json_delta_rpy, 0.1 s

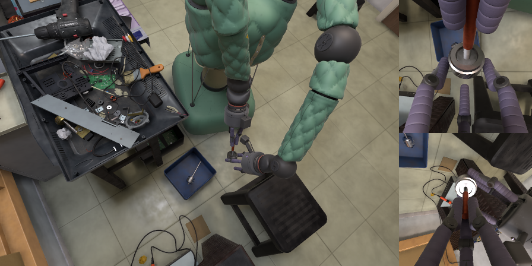R 478 -97 480, 56 -3 -83, 20 97 10, 9. L 538 -94 414, -35 -31 -88, -69 72 2, 49. Camera 702 -365 1251, -34 18 -92, 22 97 10

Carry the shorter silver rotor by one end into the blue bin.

{"right": {"grip": 0.00}, "left": {"grip": 0.62}}
